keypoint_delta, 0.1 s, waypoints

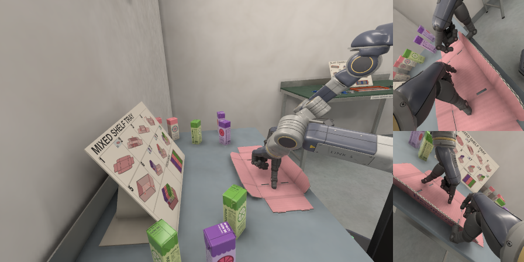R 283 374 649, -30 95 -5, -94 -30 -17, 29, tips 17 16 107, 16 77 107, 6 44 75, -10 40 67, -21 39 59. L 219 401 549, -8 100 -1, 4 0 -100, 72, tips 15 12 122, 14 -107 123, 6 -43 74, -10 -40 67, -21 -39 60. Base. Camera 1293, -3 37 93, 100 7 0

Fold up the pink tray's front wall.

R472496499495498500504500502t500501498i500500500m500500500r500500500l501500499 L500510502501498491501502500t500504498i502501500m500500500r500500500l500500500 B500499500
